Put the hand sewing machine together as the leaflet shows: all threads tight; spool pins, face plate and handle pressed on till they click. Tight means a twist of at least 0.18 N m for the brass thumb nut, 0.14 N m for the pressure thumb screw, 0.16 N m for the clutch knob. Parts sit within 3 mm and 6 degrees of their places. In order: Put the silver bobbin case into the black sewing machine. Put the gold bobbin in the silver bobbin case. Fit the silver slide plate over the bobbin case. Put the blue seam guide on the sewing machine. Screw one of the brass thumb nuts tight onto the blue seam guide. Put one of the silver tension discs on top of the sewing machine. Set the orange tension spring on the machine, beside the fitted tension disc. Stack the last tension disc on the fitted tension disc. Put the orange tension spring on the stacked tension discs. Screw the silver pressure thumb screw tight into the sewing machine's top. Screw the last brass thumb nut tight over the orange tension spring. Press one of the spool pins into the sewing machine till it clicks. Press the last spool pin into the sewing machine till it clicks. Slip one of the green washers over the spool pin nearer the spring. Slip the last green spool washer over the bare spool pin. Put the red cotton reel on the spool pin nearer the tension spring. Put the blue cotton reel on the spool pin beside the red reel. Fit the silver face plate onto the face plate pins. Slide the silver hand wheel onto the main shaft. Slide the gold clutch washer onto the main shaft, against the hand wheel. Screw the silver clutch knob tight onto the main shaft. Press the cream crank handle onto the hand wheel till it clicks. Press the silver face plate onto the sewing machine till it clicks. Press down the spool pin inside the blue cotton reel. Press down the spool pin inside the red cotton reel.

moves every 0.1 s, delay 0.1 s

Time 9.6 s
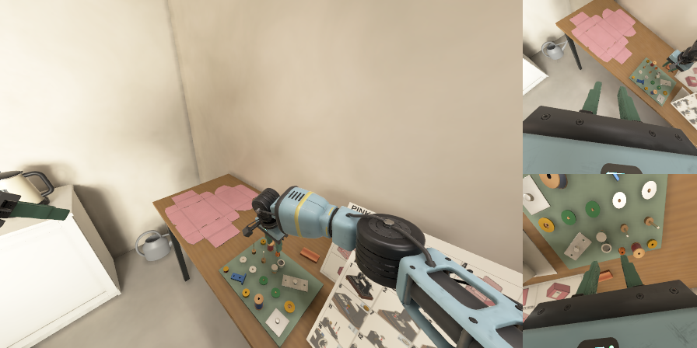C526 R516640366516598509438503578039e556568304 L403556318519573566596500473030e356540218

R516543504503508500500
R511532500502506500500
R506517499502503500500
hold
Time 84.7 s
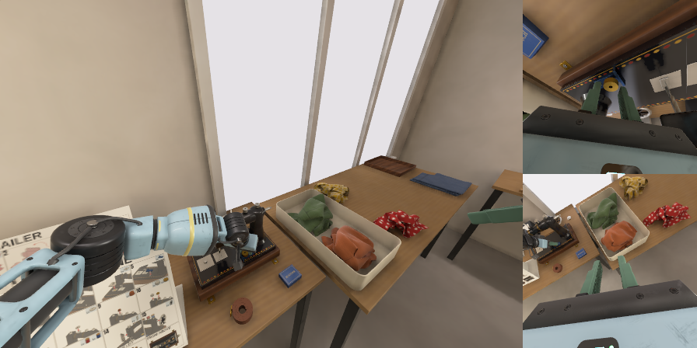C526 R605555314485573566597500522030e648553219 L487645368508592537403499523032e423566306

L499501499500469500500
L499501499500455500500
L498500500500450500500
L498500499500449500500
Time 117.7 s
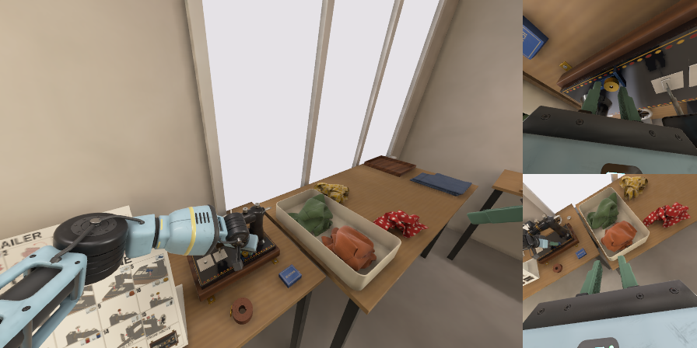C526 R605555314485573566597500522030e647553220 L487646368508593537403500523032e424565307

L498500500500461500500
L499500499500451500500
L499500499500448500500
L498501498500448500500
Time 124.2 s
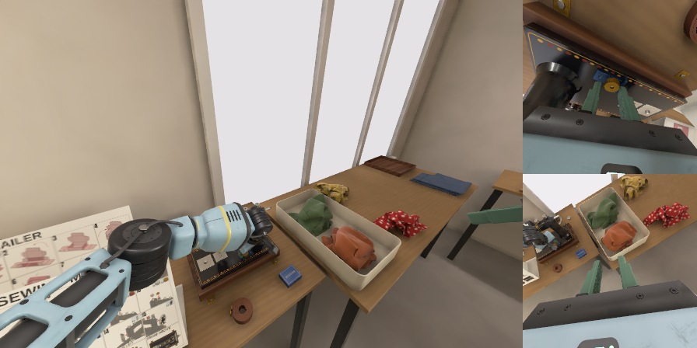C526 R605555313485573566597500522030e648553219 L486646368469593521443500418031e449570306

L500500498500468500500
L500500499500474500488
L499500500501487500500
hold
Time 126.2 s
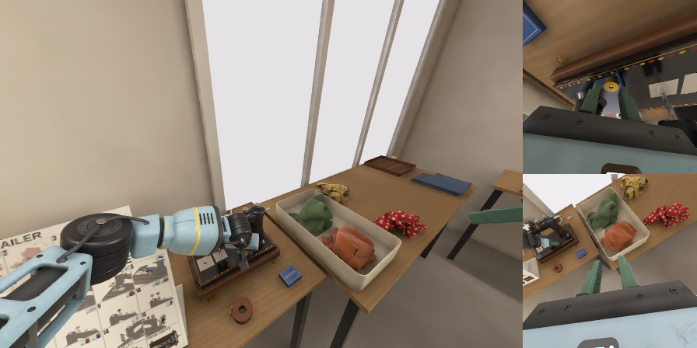C526 R605555314485573566597500522030e648553219 L487646368507593537402500519032e425565307

L500500500500491500500
L499500500500468500500
L499500499500454500500
L498500500500450500500e536503502
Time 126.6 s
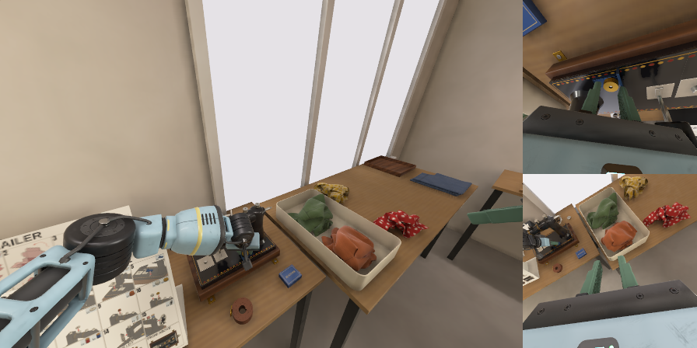C526 R605555314485573566597500522030e648553219 L487646368493593537402500481031e431566307

L498501499500449500500
L498500498500449500500
L498501497500454500500
L499500498500462501500
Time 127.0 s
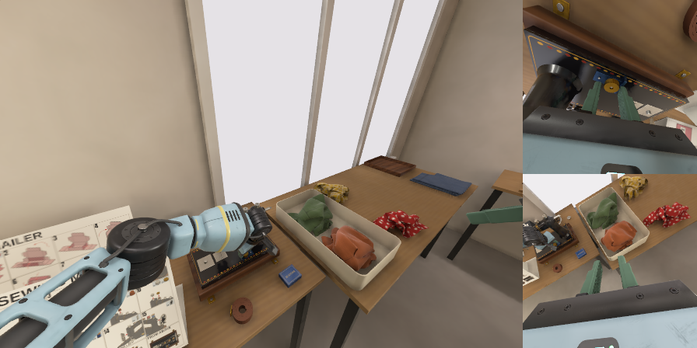C526 R605555314485573566597500522030e648553220 L486646368470593522441500419031e448570306

L499500499500468501500
L499500499500473500488
L499500499500484500500
hold
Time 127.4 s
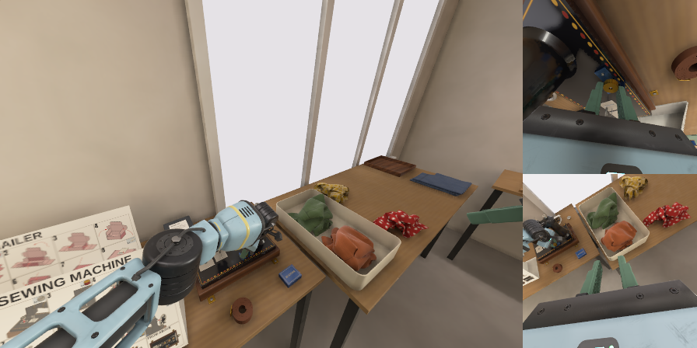C526 R605555314485573566597500522030e647553220 L486646367463593509476500403024e461573303

hold
L500500501501500500494
hold
hold
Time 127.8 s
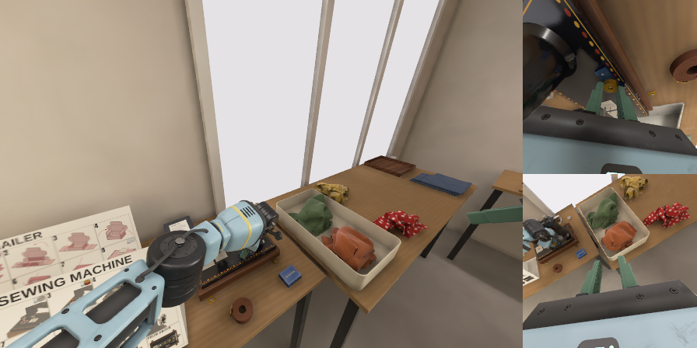C526 R605555314485573566597500522030e648553220 L486646367463593508477500403024e463573302

L500500502501513500500
L500499503501526500500
L500499503500530500500
L500499504500537500500
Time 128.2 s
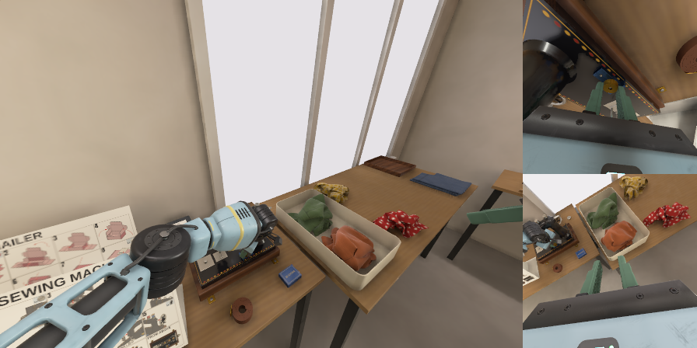C526 R605555314485573566597500522030e648553220 L486646367466592517455500411024e455571305

L501499504500547500500
L502499504500552500500
L503499502500553500500
L503499501500551500500
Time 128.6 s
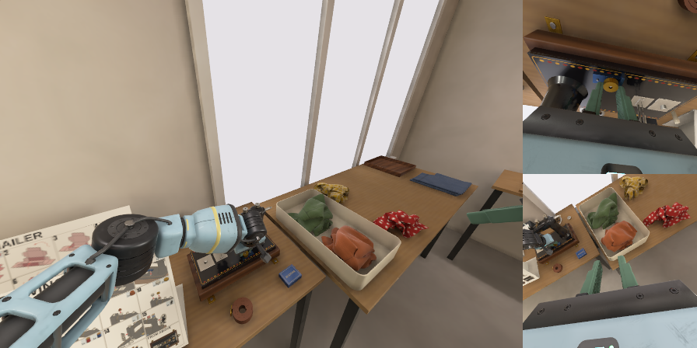C526 R605555314485573566597500522030e648553220 L486646369485592535408500460024e438567308

L503499500500550501500
L503499497500539501507
L500500495499518501500
L500500496499505500500
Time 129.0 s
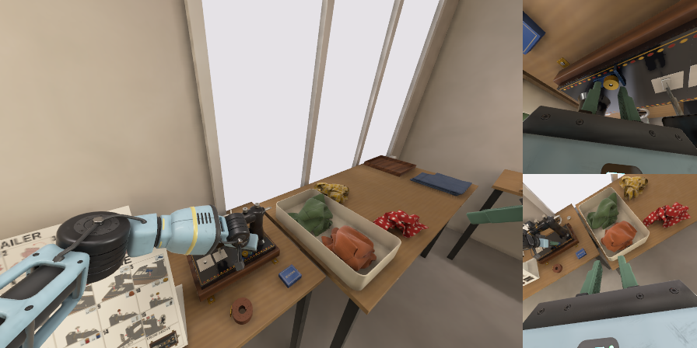C526 R605555314485573566597500522030e648553220 L487646368508592538403499523032e425565307

L500499500
L499501501500488500500
L498501501500468500500
L498500499499455500500
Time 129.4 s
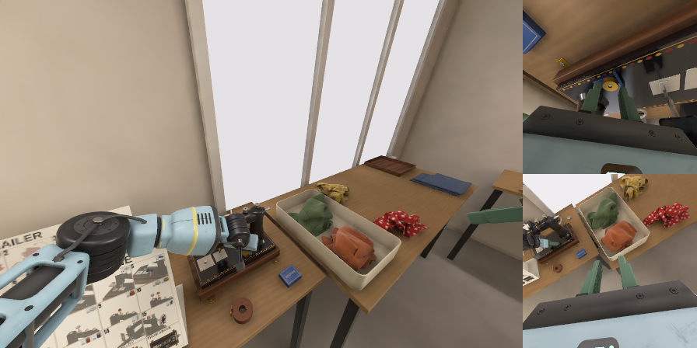C526 R605555314485573566597500522030e648553219 L487646369500592538400499501032e428565307

L499499499500450500500
L498500499500449500500
L498501498500449499500
L498500498501452499500
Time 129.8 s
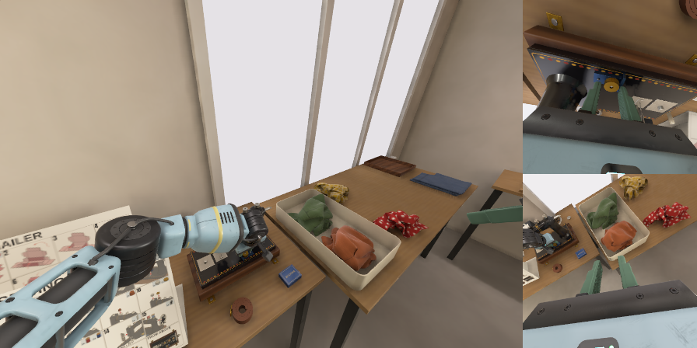C526 R605555314485573566597500522030e648553220 L486646368474593528428500431032e444569307

L499501498500461500500
L500500498500468500500
L500500498500472500488
L499500500500483500500
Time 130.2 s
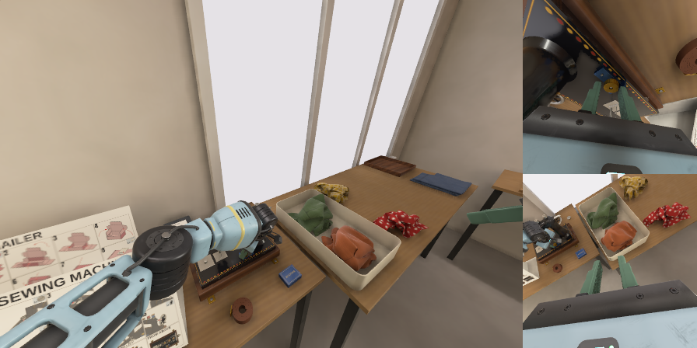C526 R605555314485573566597500522030e648553220 L486646367464593510473500404026e460573303

hold
L500500501501500500500
hold
L500500501501500500494
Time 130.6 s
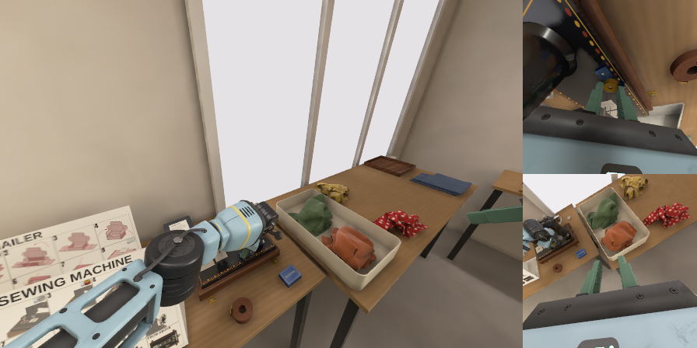C526 R605555314485573566597500522030e648553220 L486646367463593509477500403024e462573303

hold
hold
L500500502501514500500
L501500503501527500500
L500500503500534500500
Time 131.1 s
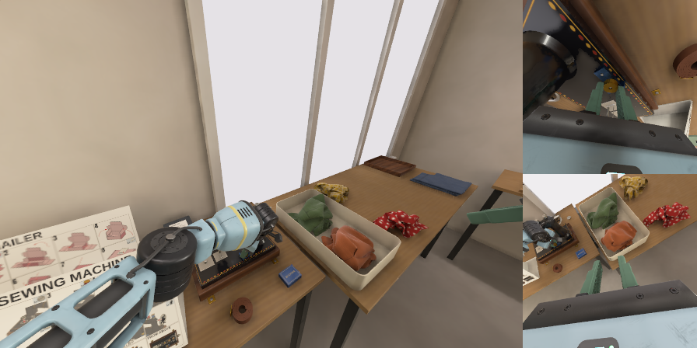C526 R605555314485573566597500522030e647553220 L486646367466592516459501409024e454571305

L501500504500540500500
L501500504500543500500
L502499503500543500500
L502499502500535500500
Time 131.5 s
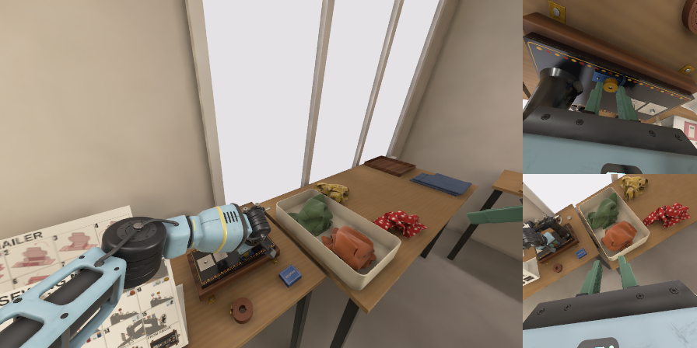C526 R605555314485573566597500522030e648553220 L486646368480592533414500449024e439567308

L502499500500518500500
hold
hold
hold
L501499500500501500510
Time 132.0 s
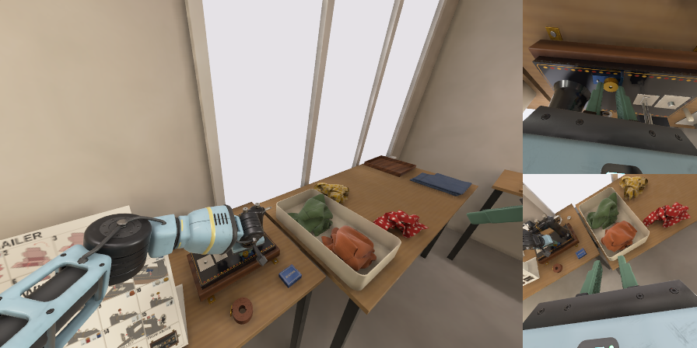C526 R605555314485573566597500522030e648553219 L486646368486592536407500463023e435567307

L501499500500501500508
hold
hold
L499496498500498499500
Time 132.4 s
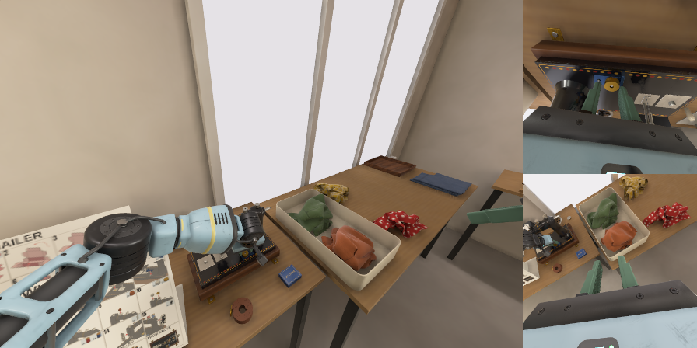C526 R605555314485573566597500522030e647553220 L487645368486592536407500463031e435566308

L499485495500495498500
L497472487499491496510
L492463473499484493500
L485460461499479492500
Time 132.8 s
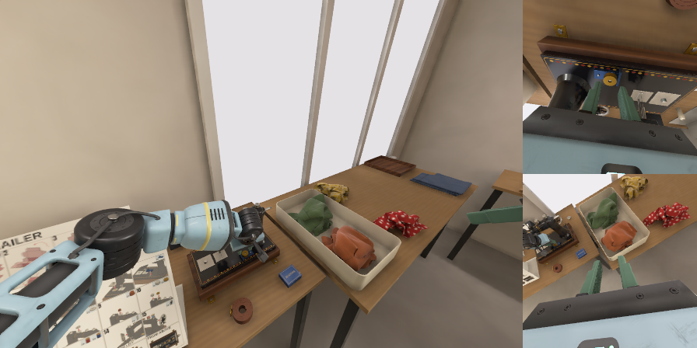C526 R605555314485573566597500522030e647553219 L485637364487593534412504453040e427560308

L479462455498477492500
L473467453497476492500
L468471453496476492500
L465474453496476492500e453485481
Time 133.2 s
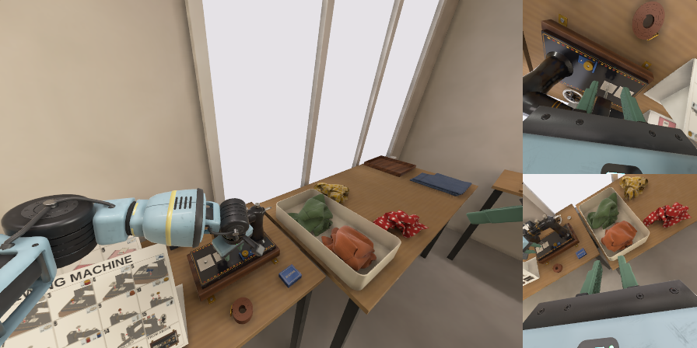C526 R605555314485573566597500522030e648553220 L475621344488596527434513426041e407552303

L461477453496476493500
L458480454496475495500
L456484455495475495500
L454487456495475495500
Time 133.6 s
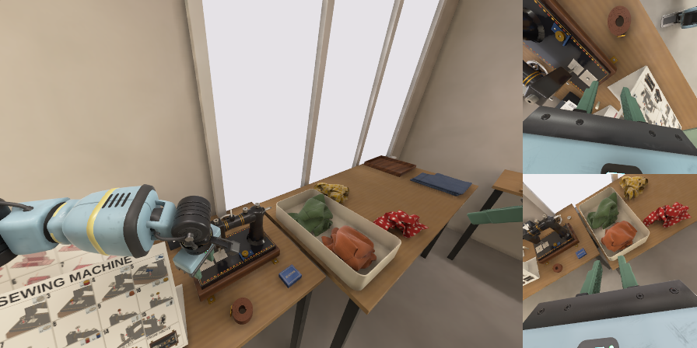C526 R605555313485573566597500522030e648553219 L460612326490598520462514409041e392548294

L451490458495475496500
L449492459496476497500
L448494460496476497500
L447497461495476498500
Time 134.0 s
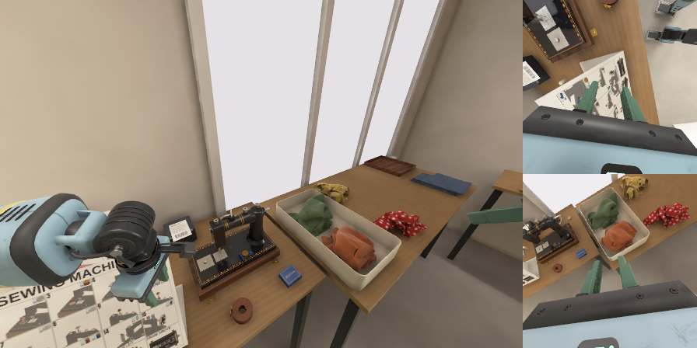C526 R605555314485573566597500522030e648553219 L436606306491599509503510401041e367549268

L446499462496477498500
L446501463496478498500
L445503464497478499500
L446505466497479500500
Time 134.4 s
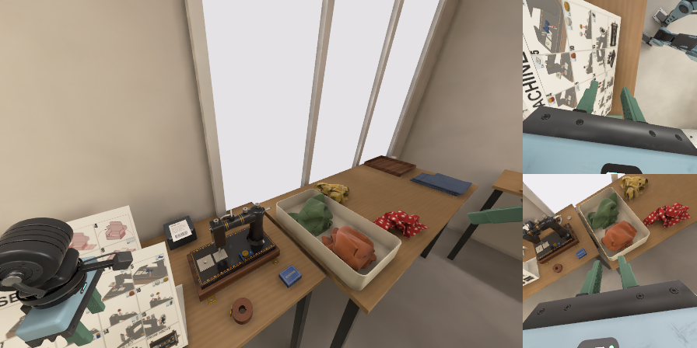C526 R605555314485573566597500522030e648553219 L412606290493600501538504407041e355553236

L446506467497481500500e498513427
L445508468498482499500e506512429
L445510470499483499500e511510435
L444512470499484500500e515507445
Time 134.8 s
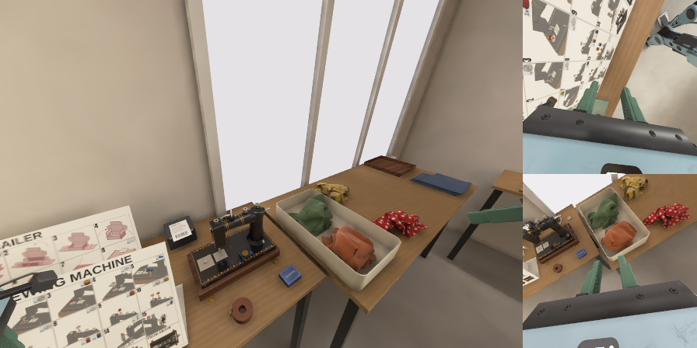C526 R605555314485573566597500522030e648553220 L388609276496600496563500422041e357557205

L445513471500486500500e517505453
L445515471500487501500e517505461
L445516472500488500500e515503469
L445518473501490500500e513502475
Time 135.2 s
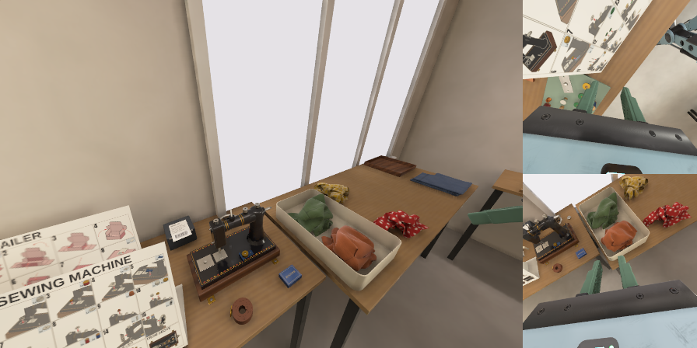C526 R605555313485573566597500522030e647553219 L363615263497600495578499438041e364559186

L446519474501492500500e510503483
L447521475501493500500e506504490
L447523475501494500500e503504495
L447524476502495500500e501505499
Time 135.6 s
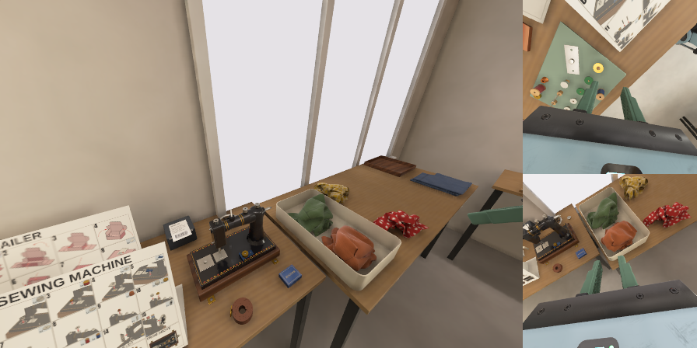C526 R605555314485573566597500522030e648553219 L339625251499600496585499448041e367561181

L448527476502496500500e498507505
L449529477e495509511
L451531478501499501500e492511516
L454534480502499501500e491512520
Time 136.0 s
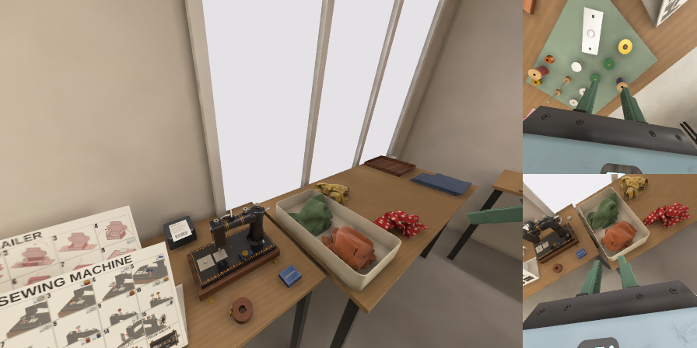C526 R605555314485573566597500522030e648553219 L317637240500600498588499452041e366565185

L458536481e489513525
L465535484e490517528
L475530490
L485523495
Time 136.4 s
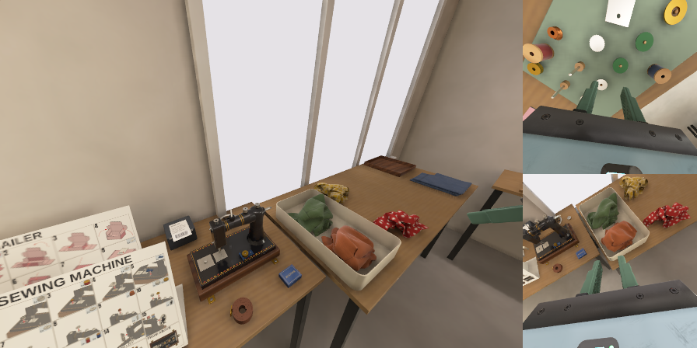C526 R605555313485573566597500522030e648553219 L300652231500600500588500453041e362571196

L493511500
L498503501500500500500
hold
hold
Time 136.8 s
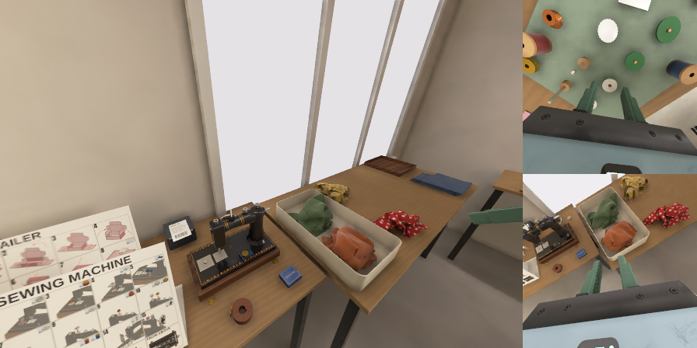C526 R605555313485573566597500522030e648553219 L297656230500600500588500453041e361573199

L500507501
L500514501
L500511501
L500505501
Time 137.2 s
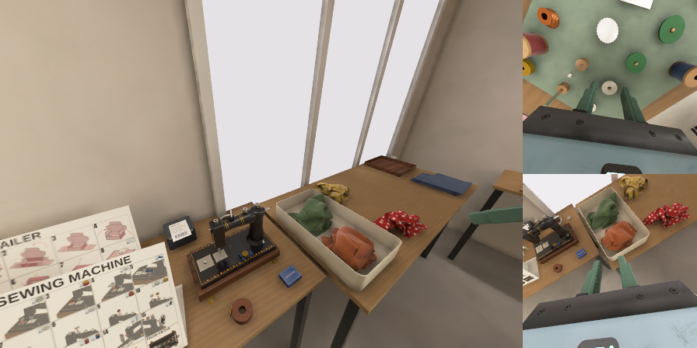C526 R605555313485573566597500522030e648553219 L297660231500600500588500453041e361575200

hold
hold
L500500500500500500482
hold
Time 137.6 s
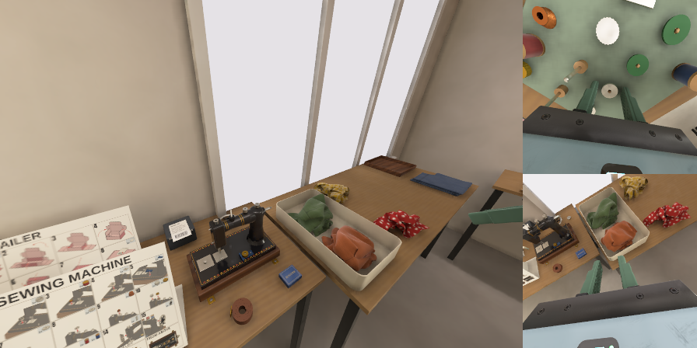C526 R605555313485573566597500522030e648553219 L297661231500600500588500453041e361575201

hold
hold
hold
L500500500500500500495
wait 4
L500500499
hold
hold
hold
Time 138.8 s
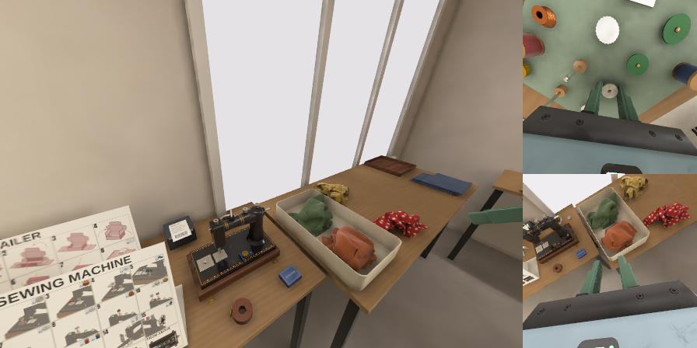C526 R605555313485573566597500522030e648553219 L297661231500600500588500453027e361575201

L501489500
L504479501500501500500
L515474503500503500500e505485476
L527472507500505500500e510485468
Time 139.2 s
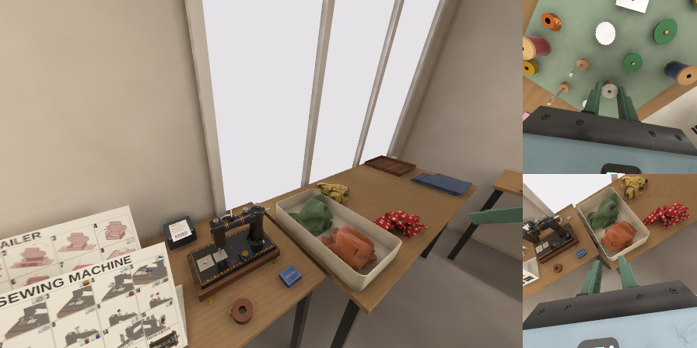C526 R605555313485573566597500522030e648553219 L300654232500600500587500451027e362571194

L538470511500507500500e513485466
L545471514500508500500
L549473518500509499500
L553475521500510499500e511489480
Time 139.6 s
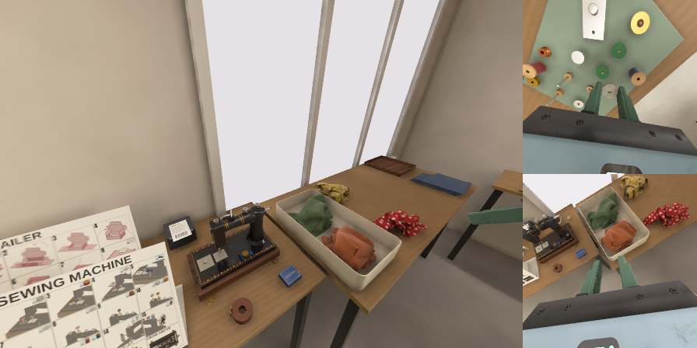C526 R605555313485573566597500522030e647553219 L319641237499600500581501441027e368563181

L555477523500510499500e509493485
L555478525500511499500e505493491
L555480527500512499500e501494498
L555481528500512499500e497496503
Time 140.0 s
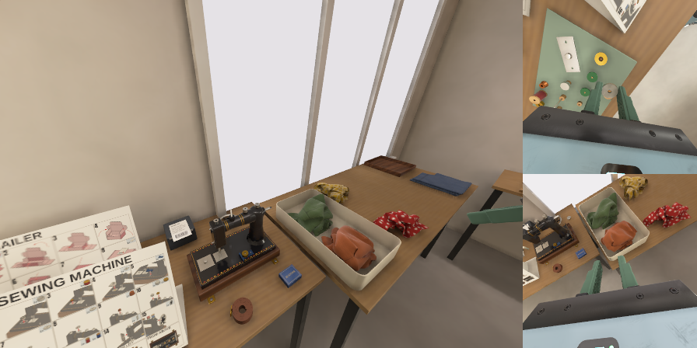C526 R605555314485573566597500522030e648553220 L343631248498600500570501429027e371560177

L554482529500512498500e493497510
L554482531500513498500e488498518
L554485532500514499500e485499524
L554484533500514499500e482500531
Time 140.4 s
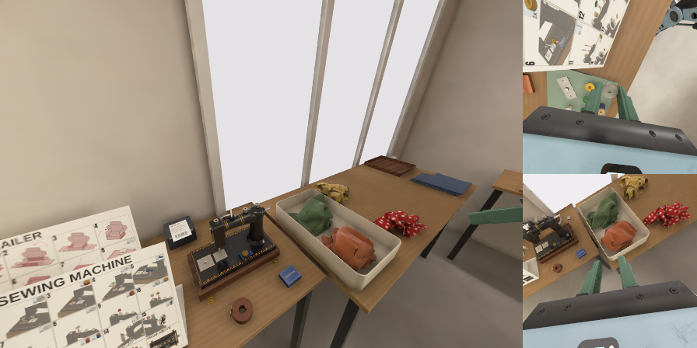C526 R605555314485573566597500522030e648553220 L364624259499600500557500418027e368559181

L553485533500514499500e480499540
L553484534500514499500e479498550
L553484533500514499500
L553485534500514499500
